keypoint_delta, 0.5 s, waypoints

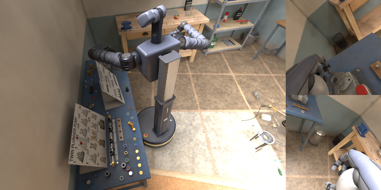R 292 818 1449, 1 100 0, -86 0 50, 18, tips 15 24 124, 15 70 125, 6 43 74, -10 41 66, -21 39 59. L -473 933 1339, 2 100 3, 29 2 -96, 18, tips 17 -24 107, 17 -69 108, 6 -44 67, -10 -42 59, -21 -41 54. Base. Camera 1860, -3 77 63, 100 4 0

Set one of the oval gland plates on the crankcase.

R500500500504500498496500502t500500500i500499500m500500500r500500500l501500500 L499513500500499506503500497t500498499i500503499m500500499r500500499l500500500
